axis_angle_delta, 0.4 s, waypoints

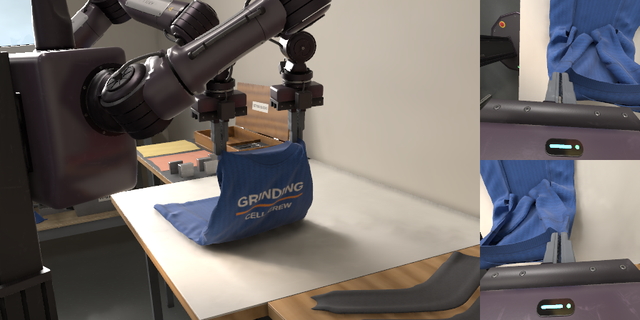R 519 -181 1064, 6 14 -99, 90 -43 0, 3. L 343 -113 1065, 4 14 -99, 95 -31 0, 3. Base. Camera -442 -990 1307, 68 70 -22, 71 -70 -8

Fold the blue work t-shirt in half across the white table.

right position: 0.2 0.4 0.0; rotation: 0.17 0.11 0.98 0.5; gripper: 0.0
left position: 0.0 0.2 0.0; rotation: 0.19 0.12 0.97 0.5; gripper: 0.0
base: 0.0 0.0 -0.6
